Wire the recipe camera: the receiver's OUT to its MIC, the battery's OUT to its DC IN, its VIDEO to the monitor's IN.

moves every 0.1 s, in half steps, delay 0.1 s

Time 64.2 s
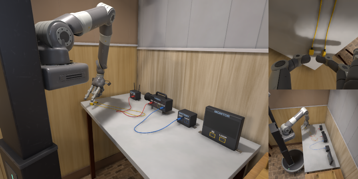C516 R422604541482598501468495405014t500480658i530625657m500518660r470622659e455457485

R508550498
R506548499
R503540499
R503528499
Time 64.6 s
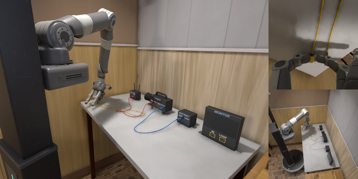C516 R424615540482598501467495406014t500480658i530625657m500518660r470622659e456466488

R501516498
hold
R500500500
Rt500505500m500496500r500502498
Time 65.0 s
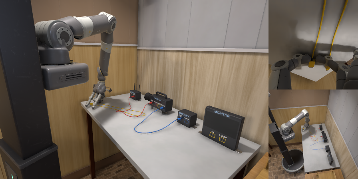C516 R424618540482598501467495406014t500480658i530625657m500517660r470622659e455468489

Rt500506500m500495500
Rm500495500
Rt500504500m500495500r500503497
Rt500504500m500495500
Rm500495500
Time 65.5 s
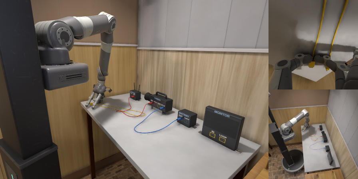C516 R424618540482598501467495406002t500486658i530625657m500511660r470621660e455468489

Rt500504500m500496500
Rt500500499m500498499
Rt500504497i500496504m500493496r500501499
Rt500506496i500493506m500489493r500497502
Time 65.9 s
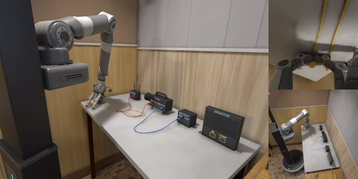C516 R424618541482598501467495406000t500487658i530625657m500509661r470621660e455468488

Rt500508496i500493506m500488493r500494505
R500496500t500505498i500492506m500492496r500492506
R500480500t500503498i500492506m500494497
R502460501i500492506
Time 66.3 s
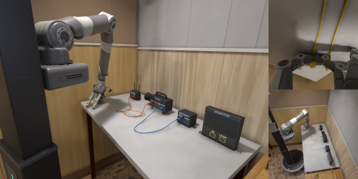C516 R424617540482598501467495406000t500488658i530616664m500509661r470612667e456466488

R505434496500504500500i500492505r500497502
R514416490499508502500i500492505r500497502
R535422480499520502500t500504498i500493504m500493496r500496502
R556444469500534500500t500505497i500492504m500492495r500497502
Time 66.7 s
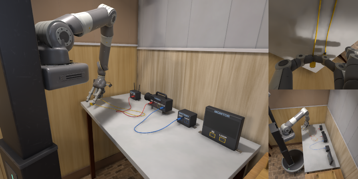C516 R426602539482598502462495408000t500488658i530606671m500509661r470609670e458453481

R568472461498542499500m500491495r500496502
R575492458497546501500t500506496i500494503m500490494r500495503
R578500457499548502500t500507496i500494503m500489493r500496502
R578500457500548500500m500488493r500496502
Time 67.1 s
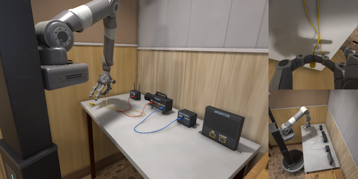C516 R442597531484598507434495425000t500488658i530599674m500509660r470603673e464445472

R576500456498546499500
R574500455498546499500r500497501
R578500457498546499500r500497501
R578500457498546499500r500497501
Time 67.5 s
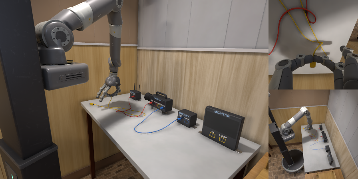C516 R458597521488598512412495454000t500488658i530595676m500509660r470599674e469441466

R576500456498548499500r500496502
R575500458498548499500e515488476
R575500458500546500500e517492478
R575500458500546500500
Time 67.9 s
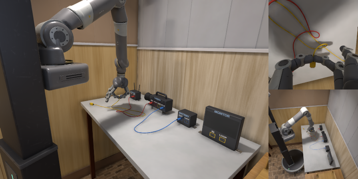C516 R476597512493599515401494489000t500488658i530595676m500509660r470595676e473439460

R576500456498546499500
R575500458498546499500
R577500459500548500500
R577498459500548500500
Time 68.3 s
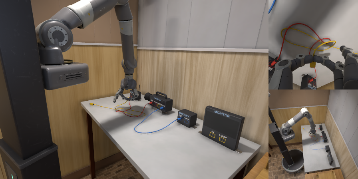C516 R492597502498599516403494525000t500488658i530595676m500509660r470595677e478438454

R576500456498548499500
R575500458498546499500
R575500461500546500500
R575502461500546500500
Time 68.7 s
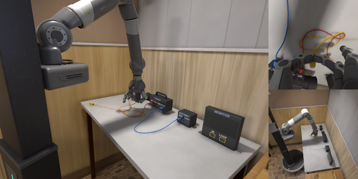C516 R507597494504599515416495555000t500488658i530595676m500509660r470595677e481438451

R576508468500540500500
R571516482500532500500
R561526501500520500500
R547534516498510499500
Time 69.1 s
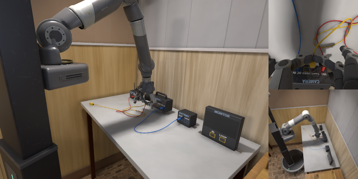C516 R526599487507599514439494579000t500488658i530595676m500509660r470595677e487444449

R530534517
R517526514i500499500m500489493e509530515
R508514505t500506496m500490494e505516508
Rt500504498m500493497r500499500e501504503
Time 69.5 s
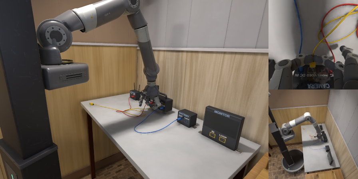C516 R532606490508599512441495580000t500488658i530594676m500509660r470595677e489451452

Rt500503498i500501500m500494497r500501499
Ri500502499r500502499
Ri500503499
hold
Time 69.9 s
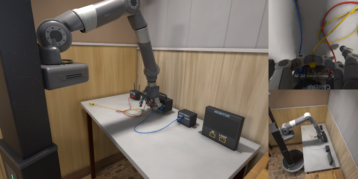C516 R532606490508599513441495580000t500488658i530596676m500509661r470596676e489451452

R500498500502500501500
Rr500501499
R500500500
hold
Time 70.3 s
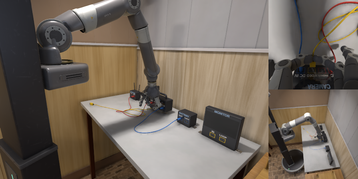C516 R532606490508599513441494580000t500488658i530597675m500509661r470597675e490451451

R502498504497502501500
R507496504496506500500
R507498507494506498500
R507498507494506498500
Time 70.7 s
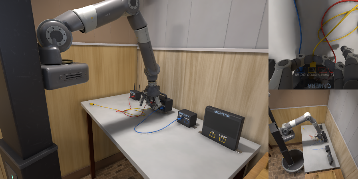C516 R533606491508599510443496582000t500488658i530597675m500509661r470597675e487451455

R507498507
R508498505
R508502503
R507506504
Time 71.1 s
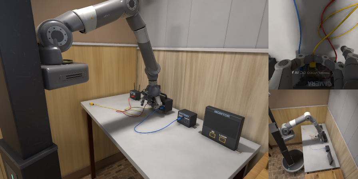C516 R535605492509599509445498583000t500488658i530597675m500509661r470597675e486452457

R507508504
R507506504
R508500505i500502499r500502499
R508494505i500504498r500504498
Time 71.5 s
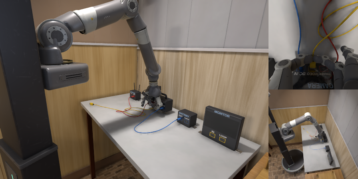C516 R536607493509599508445498583000t500488658i530598675m500509661r470598675e487454457

R508494505i500506497r500506497
R508496505i500507496r500507497
Rt500504498m500493496
Rt500505497
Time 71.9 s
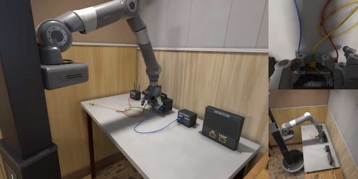C516 R536606493509599508445498583000t500487658i530604672m500509661r470604671e487454457

R507496504m500492495
Rt500506497i500499500m500491495r500499500
Ri500499500m500490494
R510496507501496498500t500507496i500503499r500502498
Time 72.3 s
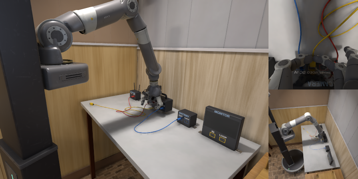C516 R536606493508599508445498583000t500487658i530605671m500509661r470605671e487454457

R512494508502492497500i500505497m500489493r500505497
R515494510503490495500i500505497m500488493r500505497
R518494512503490495500t500508495m500487492r500504498
R519494515
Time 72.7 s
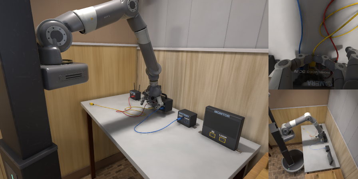C516 R537606493510599510440498580000t500487658i530610668m500509661r470610668e488454456

R522494517t500509494m500486491
R524494518
R521494519t500510494m500484490r500499501
Ri500499501
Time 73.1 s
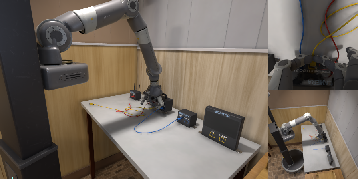C516 R538606493510599510439498580000t500487658i530610668m500509661r470611668e488454456

Rt500511494m500483489r500498501
hold
R516494515t500512493i500498501m500482488
Ri500498501m500481487r500498501
R514496519
R512496518t500513492i500498501m500479486r500498501
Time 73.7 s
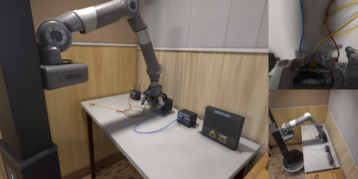C516 R538606494510599510440498580000t500488658i530608669m500509661r470608669e488454456

R507498512
R500500504503496499500m500479485r500498501
R499502502t500509494i500504498m500486490r500504498
Rt500500498i500512492m500499496r500512492
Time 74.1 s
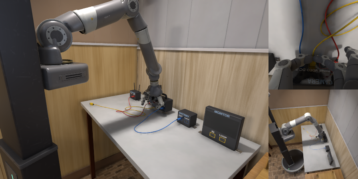C516 R538606494510599511439498579000t500487658i530606670m500509661r470606670e488454456

Rt500493500i500515489m500508499r500517488
Rt500492500i500514489m500509499r500514489
Rt500492500m500509501
Rt500494500m500504501
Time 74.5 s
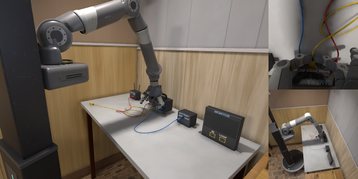C516 R538606494510599511439497579010t500482658i530622659m500515659r470623659e489454455

hold
Rt500501500
hold
R498500499
hold
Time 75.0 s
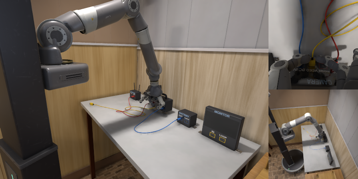C516 R538606494510599511438497579015t500480658i530624657m500518660r470625657e489454455

hold
R495480497e486482503
R484460492t500504500m500496500e478462498
R458456485500494500500t500504498i500498502m500493496r500498502
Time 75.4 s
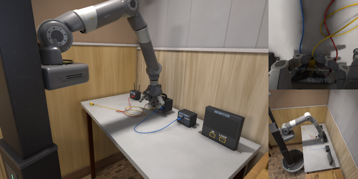C516 R537603494510599511438497579014t500480658i530624657m500518660r470625657e488452455

R431464482500484500500t500503500i500501500m500497500r500501500
R418480495500470500500t500504498i500498502m500492496r500498502
R412492515500460500500t500510495i500494505m500485492r500494505
R409500527500454500500t500501500i500499500m500498500r500499500
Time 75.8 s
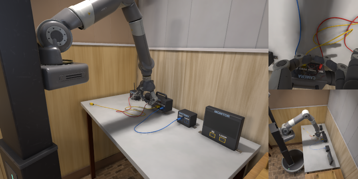C516 R521597492509599513426497567003t500484657i530623658m500510658r470623658e482441452

R408500531500452500500t500498502i500505496m500507504r500505496
R409500530499450502500i500507494r500509492
R411500531501450503500
R413500532502452501500m500502501r500504496
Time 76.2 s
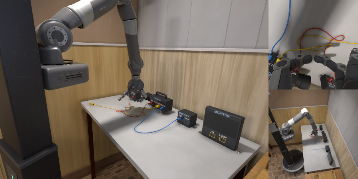C516 R499597499502599516405497531006t500485657i530623658m500514660r470624658e477438454

R411500531502452501500
R409500530501452503500
R412500529499452502500r500503497
R411500531499452502500
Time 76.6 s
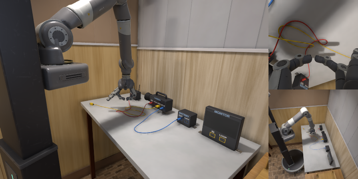C516 R479597506496599515400497494007t500484658i530624657m500514660r470622659e473437459

R410500532502452501500
R411500531502452501500e473504528
R413500532501452503500e472506529
R412500533499452502500e474508529
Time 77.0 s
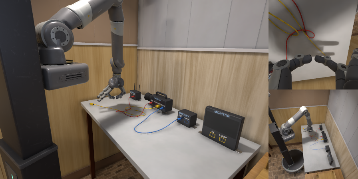C516 R459597513489599513410496457007t500484658i530624657m500514660r470622659e466438465

R411500531500452500500e475510527
R411500531501452503500e474512529
R411500531501452503500e473514530
R411500531500450500500
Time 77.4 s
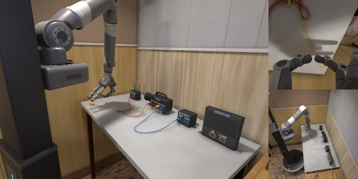C516 R439597520485598508432495427007t500484658i530624657m500514660r470622659e460440472

R411500531499452502500
R416508531499456502500
R426516526500460500500
R446526517502472501500
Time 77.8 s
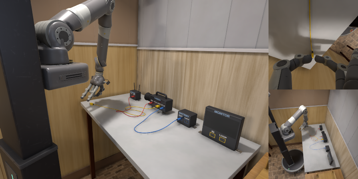C516 R422598526483598502458495409007t500484658i530624657m500514660r470622659e455444477

R470532509502484501500
R491520503
R499506502
R502500501500500500500
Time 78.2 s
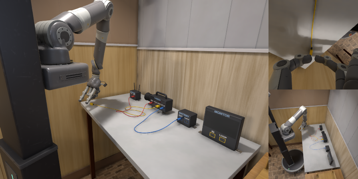C516 R417603528482598501468495405007t500484658i530624657m500514660r470622659e452450482

hold
hold
R494512506
R489526514499502502500
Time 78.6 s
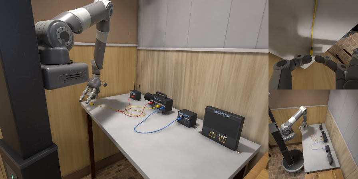C516 R416604528482598501468495405007t500484658i530624657m500514660r470622659e452451483

R486536517
R487540516497500501500
R492534509
R496524502
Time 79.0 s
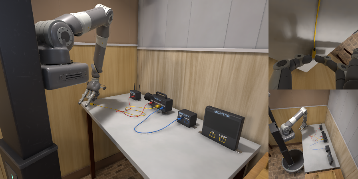C516 R413612532481598499468493406007t500484658i530624657m500514660r470622659e451460488

R498512496
R498502492
R497502491
R494504487
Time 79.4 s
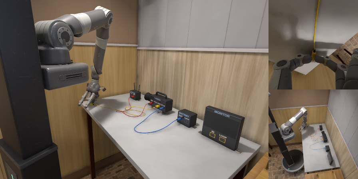C516 R413614531481598499468493406006t500484658i530624657m500513659r470622659e450460488

R493504486
R494504484m500502502
R494508487
R495508490m500500501
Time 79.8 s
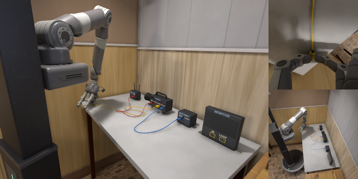C516 R412615527481598499468493406007t500484658i530624657m500515660r470622659e449460488

R498506492
Rm500499499
R499490497
R501476498t500495501m500503499
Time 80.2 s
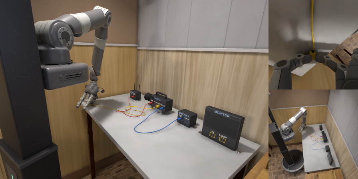C516 R411615526482598499468493406007t500484657i530624657m500514660r470622659e449460489

R508462498t500496500
R517456496503500499500
R518462495
R515472495
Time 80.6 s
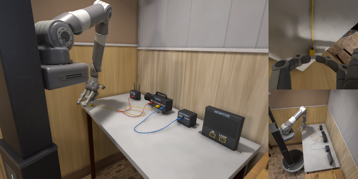C516 R414607526482598500468494405013t500481658i530624657m500517660r470622659e450453485

R509484497500500500500
hold
hold
hold
hold
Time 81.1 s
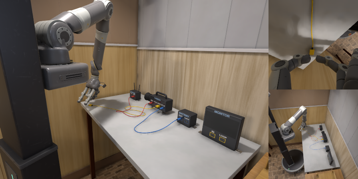C516 R415604525482598501468495405014t500480658i530624657m500518660r470622659e452450483

R506520499e492512509
R508540498500502500500e495526516
R507550497
R505548496
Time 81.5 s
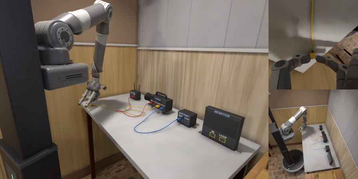C516 R416610525482598501467494406014t500480658i530624657m500518660r470622659e451453484

R502540497
R501528498
R503516499
hold
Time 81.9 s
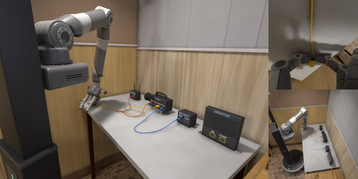C516 R417618524482598500467494406014t500480658i530624657m500518660r470622659e452460488

hold
Rt500505501m500496500r500502498
Rt500506501m500495500
hold
R498500499500502500500t500504500m500495500
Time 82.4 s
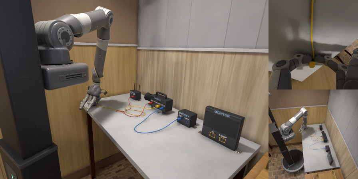C516 R417618525482598501467495406006t500484658i530624657m500514660r470622660e451461488

Rt500504500m500495500
R500500500m500495500
Rt500504500m500495500
Rt500499500m500498500
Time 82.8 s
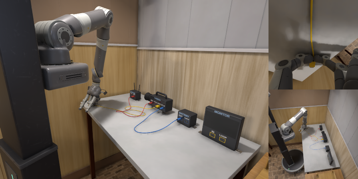C516 R417618525482598501466495406000t500488658i530624657m500510661r470621660e451460488

Rt500503498i500499501m500495497r500502498
Ri500497503m500493496r500499500
Rt500504498i500495504r500499501
R500498500i500495504r500499501
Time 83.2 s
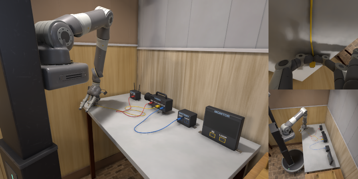C516 R417618525482598501466495406000t500488658i530623659m500509661r470618663e451461488

R500482500i500494505m500494497r500499501
R501458498i500492506r500496503
R506430494500502500500i500492506r500495504
R518412488500506500500r500496503
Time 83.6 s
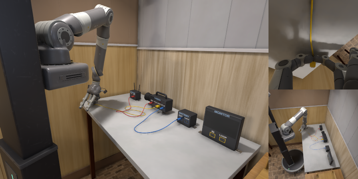C516 R417612524482598501466495406000t500488658i530615665m500509661r470616665e452453484

R541424469500514500500i500495503r500497502
R565446451497524501500r500499501
R580472439497530501500
R586492434498532499500i500498501
